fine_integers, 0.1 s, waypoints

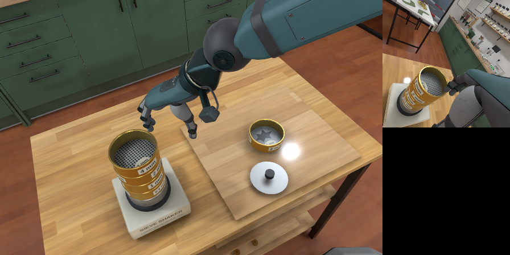R 552 482 310, 0 1 -100, 73 68 1, 78, tips 15 -1 124, 21 90 125, 4 93 125. Base. Camera 184 601 763, 59 -27 -77, -49 -87 -7
55202,48238,31013,12524,28793,134,7804,1536,-142,12441,2084,9018,12545,396,9305,12520,0,0,0

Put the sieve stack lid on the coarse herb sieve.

52508,41127,28466,13040,28603,-53,5088,1529,1300,12441,2084,7818,12545,397,7736,12524,50,0,9
